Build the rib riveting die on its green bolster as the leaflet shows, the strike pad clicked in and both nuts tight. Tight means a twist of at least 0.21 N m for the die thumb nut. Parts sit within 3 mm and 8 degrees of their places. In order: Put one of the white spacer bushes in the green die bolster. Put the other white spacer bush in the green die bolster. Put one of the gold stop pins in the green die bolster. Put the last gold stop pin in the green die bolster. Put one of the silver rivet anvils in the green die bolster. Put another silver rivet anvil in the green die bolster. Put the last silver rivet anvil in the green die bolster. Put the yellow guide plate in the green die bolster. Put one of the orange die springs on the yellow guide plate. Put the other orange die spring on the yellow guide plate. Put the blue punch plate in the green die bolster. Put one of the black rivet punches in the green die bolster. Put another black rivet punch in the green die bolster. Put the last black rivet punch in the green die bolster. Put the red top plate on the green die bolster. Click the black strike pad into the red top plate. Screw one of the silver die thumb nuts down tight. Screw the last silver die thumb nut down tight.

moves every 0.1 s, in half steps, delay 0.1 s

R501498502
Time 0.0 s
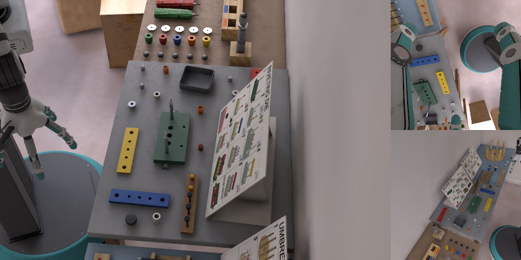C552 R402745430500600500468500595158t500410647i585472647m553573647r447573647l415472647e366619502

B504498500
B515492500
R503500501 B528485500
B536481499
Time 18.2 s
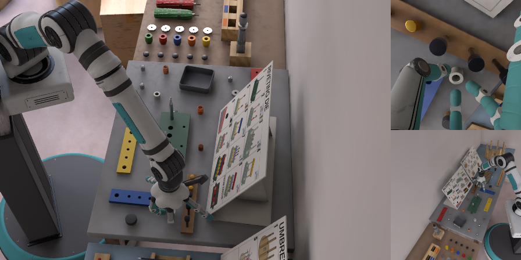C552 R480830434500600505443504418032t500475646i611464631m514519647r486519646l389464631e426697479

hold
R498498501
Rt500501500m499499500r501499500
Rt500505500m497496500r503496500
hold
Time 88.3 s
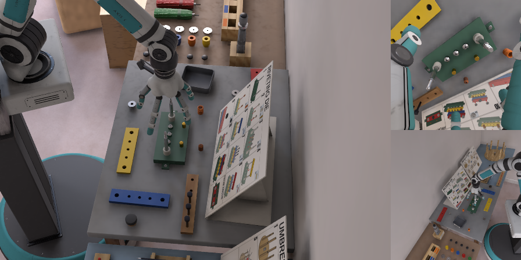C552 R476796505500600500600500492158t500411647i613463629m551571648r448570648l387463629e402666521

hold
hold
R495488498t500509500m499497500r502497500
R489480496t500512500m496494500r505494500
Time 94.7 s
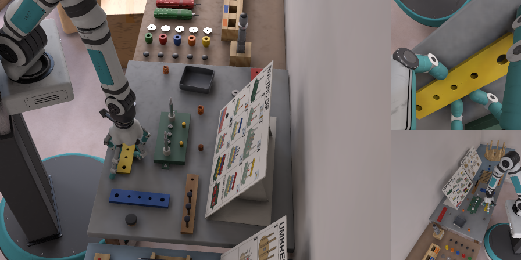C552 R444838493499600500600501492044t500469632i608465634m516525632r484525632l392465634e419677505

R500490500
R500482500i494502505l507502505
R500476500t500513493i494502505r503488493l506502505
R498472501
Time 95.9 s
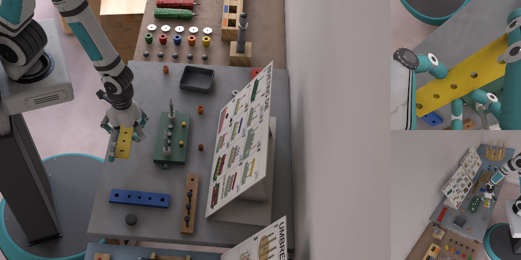C552 R446813494500600500600500492043t500469633i600467640m516524632r484524633l404467642e396665516

R546450515
R567454522i494502503
R586458528
R592466532t500513492i494502504m500488494r500487493
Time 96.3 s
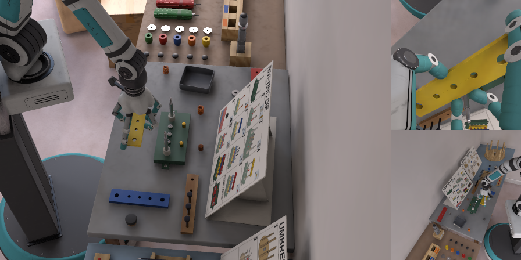C552 R459804498500600499600500492043t500469633i598468640m516524632r484524633l404467642e396664519

R587472530i494503504
R568480524
R551490517i495503503
R530504510
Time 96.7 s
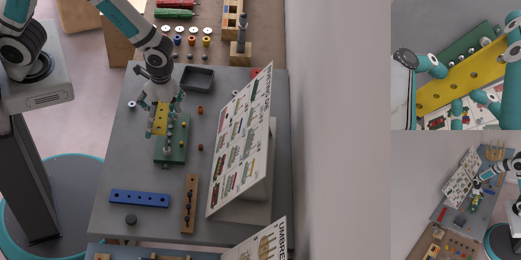C552 R475800504499600499600501492043t500469633i598467641m516524632r484524633l403467642e404667520

R513514504
R503510501t500514492i494503504m501488495r499486493
hold
hold
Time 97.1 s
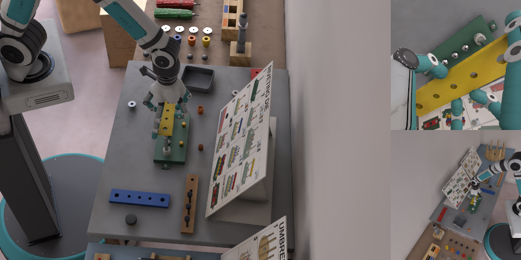C552 R477803505500600500600500492043t500469633i598468641m516524633r484524633l403467642e407668520

Ri495502503
hold
R498498501498502496500
R498502501496502493500
R497512499t500514491m502488495r499486493
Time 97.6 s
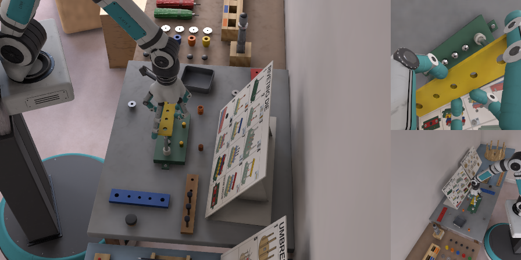C552 R477803505501600499600498491043t500469633i598467641m516524633r484524633l403467642e406668520

R497524499
R497532499
R497532499
R497526499
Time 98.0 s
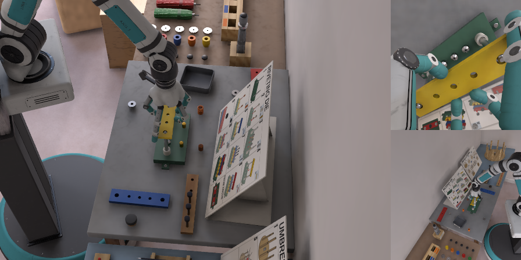C552 R477809505503600498600497491043t500469633i598467641m516524633r484524633l403467642e411670519

R497516499
Rm503488495r498486493
hold
hold
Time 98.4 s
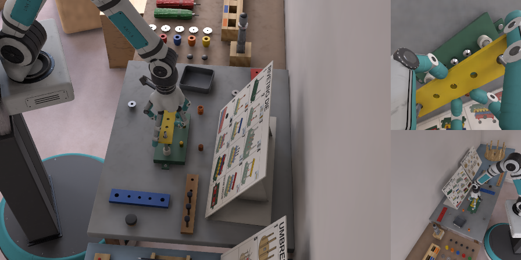C552 R477813505503600498600497491044t500469633i598467641m517524633r483524633l403467642e413671519

R500508500
R500522500
R497532499
R497536499
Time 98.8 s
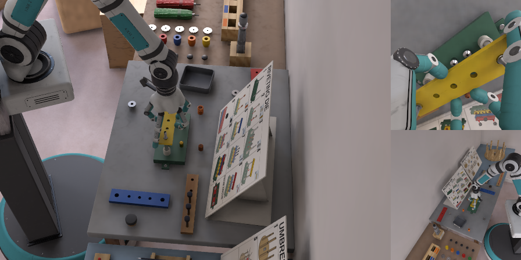C552 R477817505503600498600497491044t500469633i598467641m517524633r483524633l403467642e416673518

R497536499
R497534499
R497526499
R498518501
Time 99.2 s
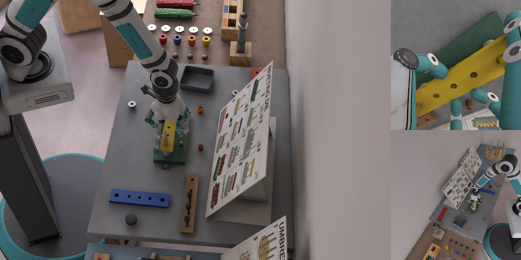C552 R477825505503600498600497491044t500469633i598467641m517524633r483524633l403467642e422677517

R498506501
Rr497486493
hold
hold
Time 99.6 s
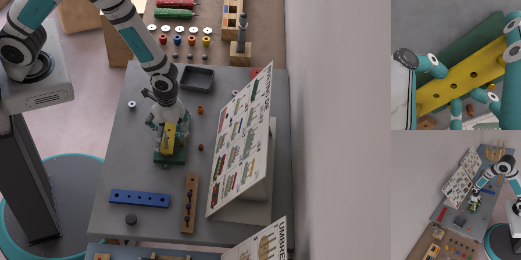C552 R477827505503600498600497491044t500469633i597467641m517524633r483524633l403467642e423678517

R497500499t500507496i498501501m500495498r501494497l501501501
Rt500501500i501500500m499500500r501500500l500501500
Rt500500501i501500500m500501500l501500500
Rt500499500i499500500m501501500r500501500
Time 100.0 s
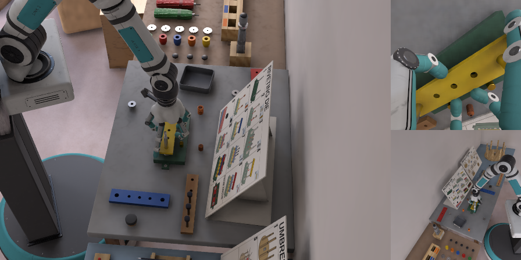C552 R477827505503600498600497491045t500468634i599467640m517525633r483525633l403467641e423678517

Rt500499500r499501500
Rt500499501m502501500r498501500l501501501
R500498500t500494507i501500500m504504504r496504504
Rt500494506i508498495m504505506r496505506l494500497
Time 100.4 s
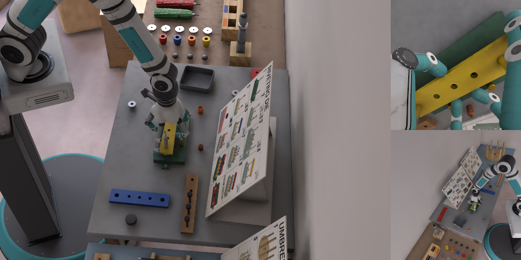C552 R477827505503600498600497491051t500465636i598467640m519527634r481527634l404467641e423678517

Rt500496504i512498492m503503505r497503505l488498492
Rm501501502r499501502l486498489
Rt500501499i508498494l492498493
Rt500503497l494498494
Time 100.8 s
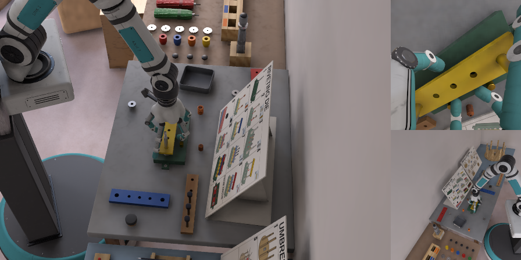C552 R477827505503600498600497491059t500462640i610465632m522530639r478530639l391465633e423678517

Rt500501498i503499497
R497498499
R497488499i502499498
R497470499i503499497
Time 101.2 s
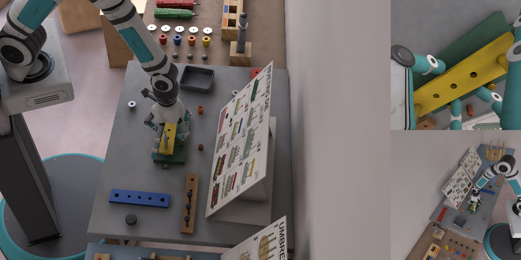C552 R477826505503600498600497491058t500463638i611464631m522530639r478530639l388464629e423677517

R497444499501500502500
R497418499i502500498
R499402498502500504500
R500400500i502499498
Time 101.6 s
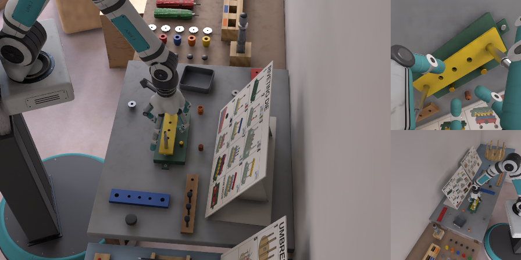C552 R477811505502600499600498491058t500463638i611464631m522530639r478530639l388463629e412670519

R500414500502500504500
R500438500
R499464498i501500499
R499484498
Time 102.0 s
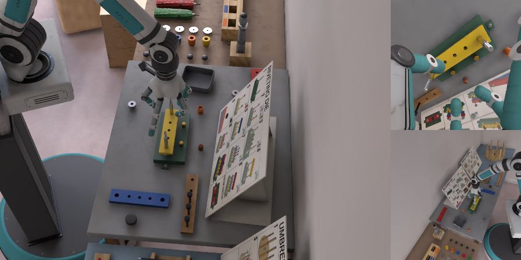C552 R477797505500600500600500491058t500463638i613463629m522530639r478530639l388463629e403666521

hold
hold
R498500501
hold
hold
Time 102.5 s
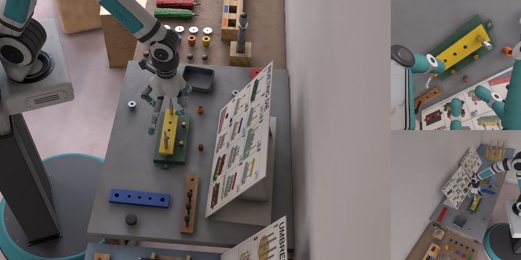C552 R477796505500600500600500491058t500463638i613463629m522530639r478530639l388463629e403666521

R497500499
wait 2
R498498501
hold
Rt500500501
Rt500493505m504505504r496505504
